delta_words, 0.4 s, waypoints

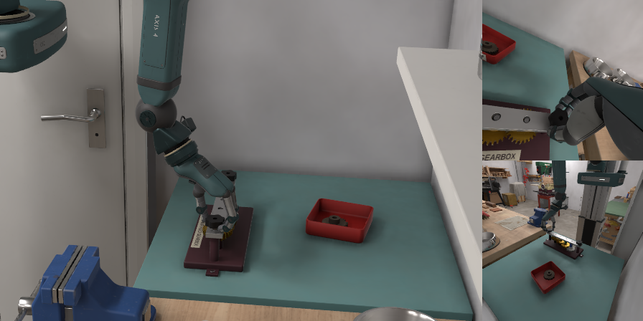R -27 673 1379, 5 98 17, 84 5 -54, 29, tips 15 23 124, 22 66 126, 4 67 124. Camera 775, 1 37 93, 100 -3 0

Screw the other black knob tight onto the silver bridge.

R down 1 near 1 tipaway 7 cw 11 tipright 2 close 15t502516496i499489497m500496499
